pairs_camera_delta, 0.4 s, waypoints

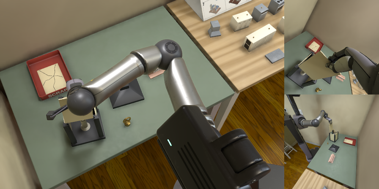R -215 12 999, -11 43 90, -26 -88 39, 0, tips 13 36 103, 19 45 105, 5 44 105, -8 36 47. Base. Camera 2002, -1 -51 -86

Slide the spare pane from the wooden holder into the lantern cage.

position x=+5 y=+1 z=+4 rotation rx=+0.0 ry=+0.0 rz=+0.0 thumb thumb_x=+4 thumb_y=+34 thumb_z=-22 index index_x=-4 index_y=-19 index_z=-10 middle middle_x=-1 middle_y=-18 middle_z=-12 ring ring_x=+0 ring_y=-1 ring_z=+1 | base forward=-1 left=+0 turn_left=+0.0
